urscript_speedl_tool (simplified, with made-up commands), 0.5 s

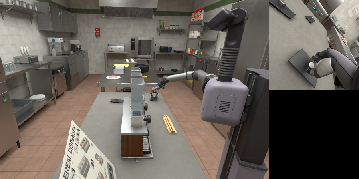R 199 532 1338, 0 100 0, -94 0 33, 16, tips 13 23 104, 20 52 105, 5 51 105, -8 34 49. Base. Camera 563, 1 33 94, 100 -2 0

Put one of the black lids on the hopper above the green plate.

speedl(in_tool([0.047, 0.005, -0.185, 0.00, 0.00, -0.08]), a=5)
rq_move(249)
set_thumb([0.000, 0.000, 0.000])
set_index([0.000, 0.000, 0.000])
set_middle([0.000, 0.000, 0.000])
set_ring([0.000, 0.002, -0.002])
set_base([0.000, 0.000, 0.000])
